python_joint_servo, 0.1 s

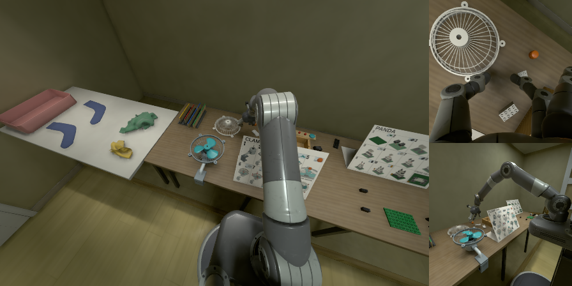R joints -23 53 -14 78 18 35 47, 793 203 106, 35 14 -92, 49 -87 5, 40, tips 0 -32 176, 30 125 157, 0 31 178, -30 124 157. Torso joints 809. Base. Camera 11 181 851, 58 20 -79, 32 -95 0
arm.servo_j([-0.401, 0.916, -0.238, 1.364, 0.306, 0.605, 0.820])
arm.gripper.move(0.040)
arm.move_thumb(0.000, -0.032, 0.176)
arm.move_index(0.030, 0.125, 0.157)
arm.move_middle(0.000, 0.031, 0.178)
arm.move_ring(-0.030, 0.124, 0.157)
torso.move(0.809)
base.move(0.000, 0.000, 0.000)

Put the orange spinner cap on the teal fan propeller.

arm.servo_j([-0.348, 1.022, -0.255, 1.211, 0.328, 0.635, 0.858])
arm.move_thumb(0.000, -0.032, 0.175)
arm.move_index(0.030, 0.124, 0.158)
arm.move_ring(-0.030, 0.124, 0.158)
